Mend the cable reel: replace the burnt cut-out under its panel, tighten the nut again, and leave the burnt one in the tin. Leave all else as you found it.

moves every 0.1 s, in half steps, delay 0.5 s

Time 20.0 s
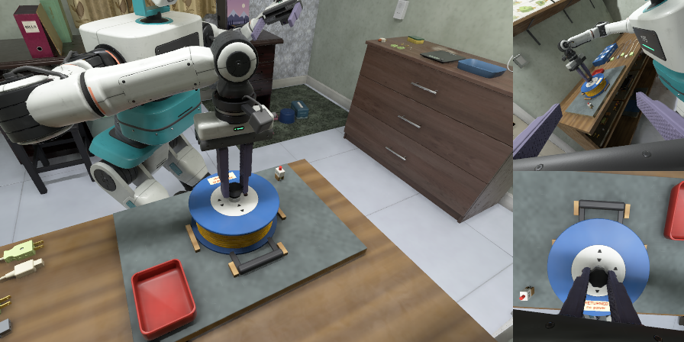C540 R494602353500600500412500453029e423552339 L516556500473526407417542536128e484587591

R500498500500390500500
R500496500500388500500e500500500
R500496500500388500500
R500496500500388500500
R500496500500388500500
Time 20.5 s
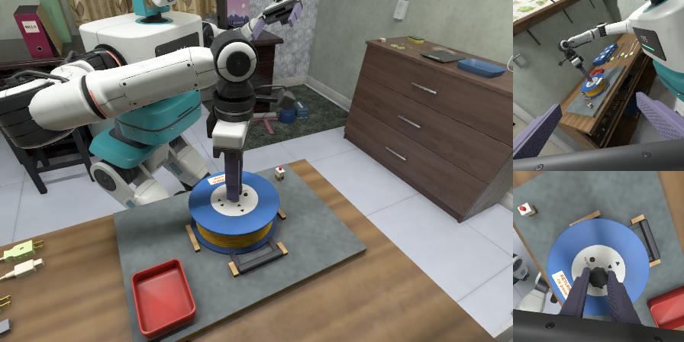C540 R494602353500600500500500400029e423553339 L516556500473526407417542536128e484587591

R500496500500390500500
R500496500500390500500e497498500
R500496500500388500500
R500496500500388500500
R500494500500388500500
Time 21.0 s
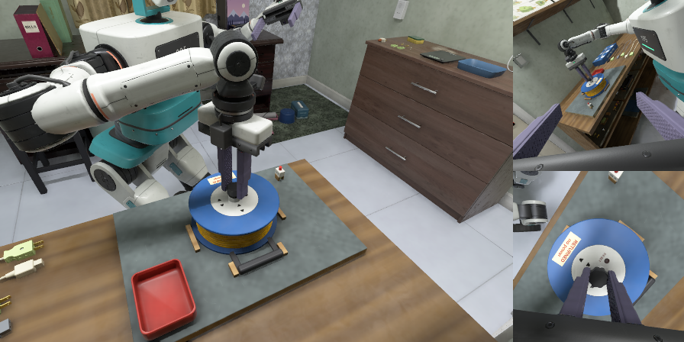C540 R494602353500600500588500452029e423555339 L516556500473526407417542536128e484587591

R500494500500388500500
R500494500500388500500
R500494500500388500500e497496500
R500494500500398500500
R500494500500436500500
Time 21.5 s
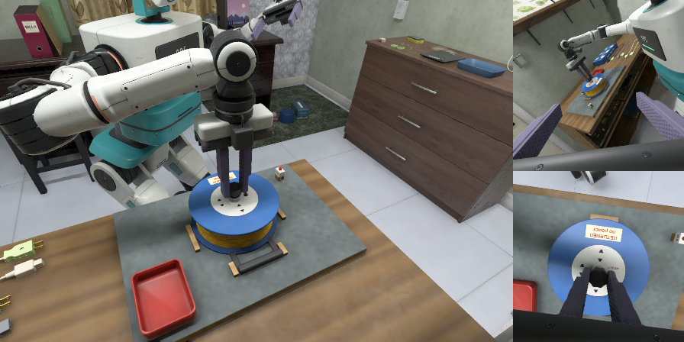C540 R494602353500600500584500554029e424556339 L516556500473526407417542536128e484587591

hold
hold
hold
R500494500500500500513
hold
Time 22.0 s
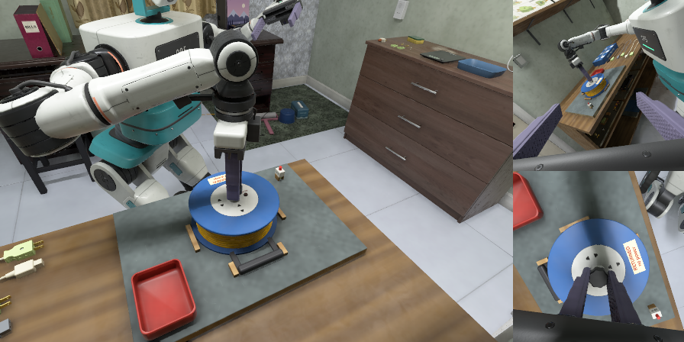C540 R494602353500600500501500600029e424556339 L516556500473526407417542536128e484587591

hold
hold
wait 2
R499502501500526500500
R499502501500570500500
R500502500500600500500
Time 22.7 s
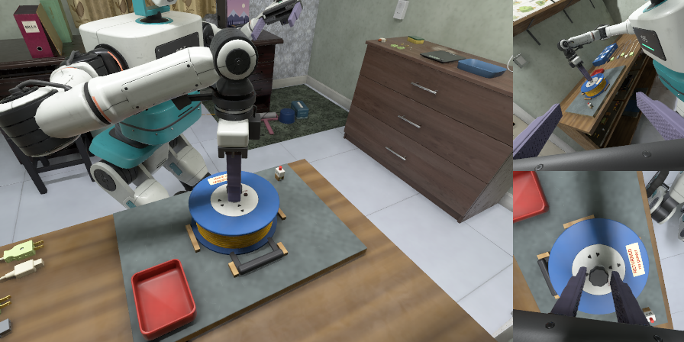C540 R495601353500600500497500600042e424556339 L516556500473526407417542536128e484587591

R500502500500608500500
R500502500500610500500e494492500
R500502500500610500500
R500500500500610500500
R500502500503610500500
